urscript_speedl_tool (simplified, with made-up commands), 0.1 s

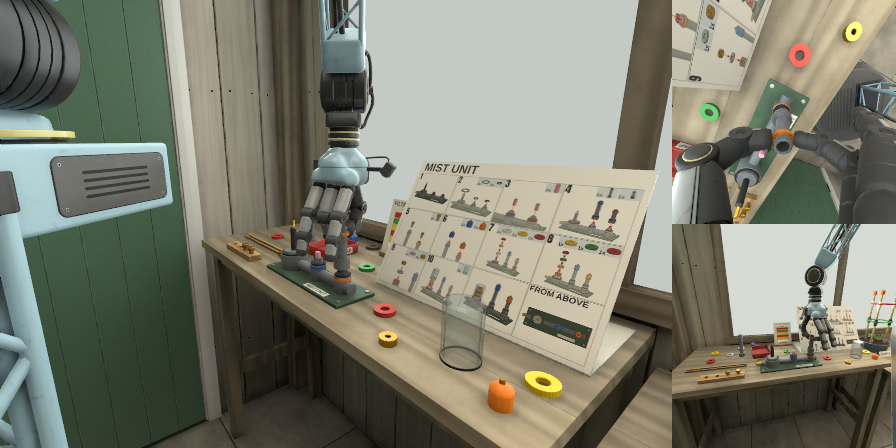R 10 187 687, -3 100 -2, -49 -3 -87, 22, tips 0 -25 157, 30 96 176, 0 20 160, -30 95 176. Camera 312, 0 23 97, 100 1 0

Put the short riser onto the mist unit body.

speedl(in_tool([0.000, 0.000, 0.024, 0.00, 0.00, 0.00]), a=5)
rq_move(243)
set_thumb([0.000, 0.000, 0.000])
set_index([0.000, 0.000, 0.000])
set_middle([0.000, 0.000, 0.000])
set_ring([0.000, 0.000, 0.000])
